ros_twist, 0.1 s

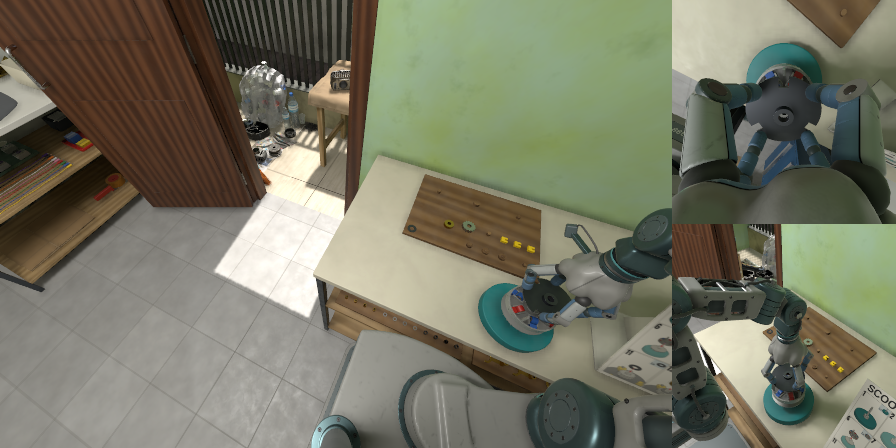R 378 -176 968, 0 0 -100, -22 -98 0, 82, tips 0 -51 157, 50 0 157, 0 50 157, -51 0 157. Base. Camera 5 192 1542, 51 23 -83, 41 -91 0

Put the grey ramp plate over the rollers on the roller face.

twist: {linear: {x: 0.004, y: -0.009, z: -0.050}, angular: {x: 0.00, y: 0.00, z: 0.00}}
gripper: {position: 0.067}
thumb: {thumb_x: 0.000, thumb_y: 0.000, thumb_z: 0.000}
index: {index_x: 0.000, index_y: 0.000, index_z: 0.000}
middle: {middle_x: 0.000, middle_y: 0.000, middle_z: 0.000}
ring: {ring_x: 0.000, ring_y: 0.000, ring_z: 0.000}
cmd_vel: {linear: {x: 0.000, y: 0.000}, angular: {z: 0.00}}
